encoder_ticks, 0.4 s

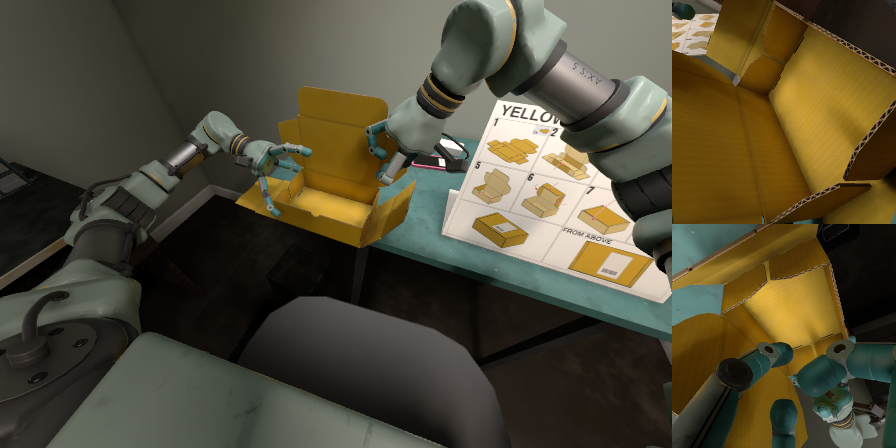R joints 96 16 -69 97 -117 108 110, 478 49 172, 7 38 -92, -49 82 30, 9, tips 0 -1 147, 16 9 108, -16 9 108. L joints 60 55 -49 76 -76 103 130, 508 246 82, -8 -92 -37, -85 26 -46, 142, tips 0 98 135, 81 -47 138, -81 -47 139. Torso joints 249. Base. Head 17 49. Camera 101 25 442, 63 19 -76, 30 -96 0
3144,2235,1265,3148,712,3282,3298,9,0,-1,147,16,9,108,-16,9,108,2728,2670,1485,2918,1184,3225,3527,142,0,98,135,81,-47,138,-81,-47,139,249,0,0,2048,2243,2603

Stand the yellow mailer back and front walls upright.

2974,2525,1415,3357,861,3083,2813,10,0,0,147,17,9,108,-16,9,108,2728,2670,1485,2916,1184,3227,3524,142,0,96,137,81,-47,139,-79,-44,140,249,0,0,2048,2244,2603
